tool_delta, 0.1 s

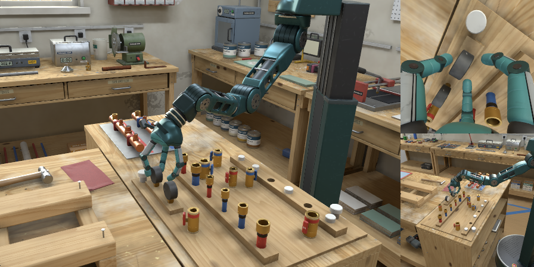R -102 527 1013, -18 98 -11, 86 21 47, 55, tips 0 -37 152, 31 18 153, -31 18 153. Base. Camera 594, 1 37 93, 100 -3 0

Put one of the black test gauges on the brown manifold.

R500501505500500500491t500505500i495497500m505497500 B500500500
